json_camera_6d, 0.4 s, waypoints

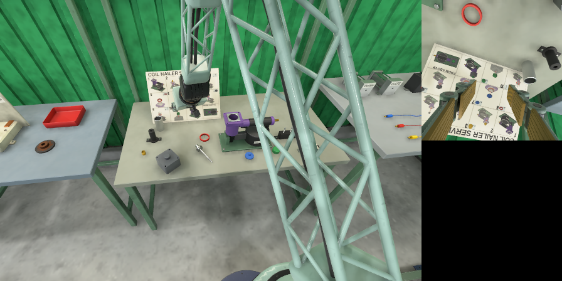R -133 -172 982, -23 3 97, -94 27 -23, 70. Camera 815, 0 -68 -73
{"arm": {"position": [-0.133, -0.172, 0.982], "rotation": [0.265, 0.964, 0.036, -0.936, 0.266, -0.230], "gripper": 0.070}}

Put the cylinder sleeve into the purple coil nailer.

{"arm": {"position": [-0.281, -0.167, 1.039], "rotation": [0.351, 0.933, 0.083, -0.872, 0.358, -0.333], "gripper": 0.070}}
